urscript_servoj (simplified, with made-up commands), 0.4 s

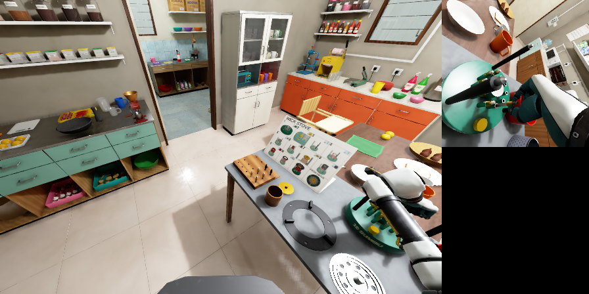R joints 9 55 78 10 -92 64, 334 -695 167, -28 -11 -95, 17 -98 6, 1, tips 16 34 124, 17 56 125, 7 45 62, -10 43 56, -22 42 51. Torso joints 413. Base. Head -1 39. Camera 80 -8 727, 77 -1 -64, -2 -100 0
servoj([0.1519, 0.9569, 1.3699, 0.1813, -1.5981, 1.1198])
rq_move(252)
set_thumb([0.016, 0.034, 0.124])
set_index([0.017, 0.056, 0.125])
set_middle([0.007, 0.045, 0.062])
set_ring([-0.010, 0.043, 0.056])
set_little([-0.022, 0.042, 0.051])
set_torso([0.413])
set_base([0.000, 0.000, 0.0000])
set_head([-0.0150, 0.6805])

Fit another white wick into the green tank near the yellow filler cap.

servoj([0.1483, 0.9455, 1.3588, 0.1692, -1.5833, 1.1238])
rq_move(254)
set_thumb([0.017, 0.044, 0.120])
set_index([0.018, 0.046, 0.121])
set_middle([0.007, 0.045, 0.063])
set_ring([-0.010, 0.042, 0.056])
set_little([-0.021, 0.042, 0.051])
set_base([0.000, 0.000, -0.0001])
